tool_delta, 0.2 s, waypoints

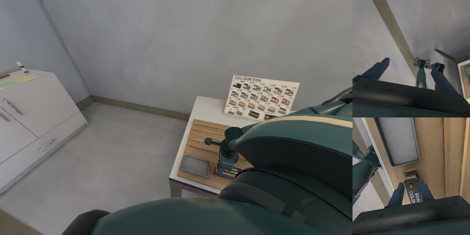R 207 535 264, 0 100 0, 30 0 95, 38. L -493 212 33, 0 100 0, 82 0 57, 110. Base. Head -35 41. Camera 612, 0 66 75, 100 0 0

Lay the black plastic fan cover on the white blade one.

R500500500500500500511 B500500500
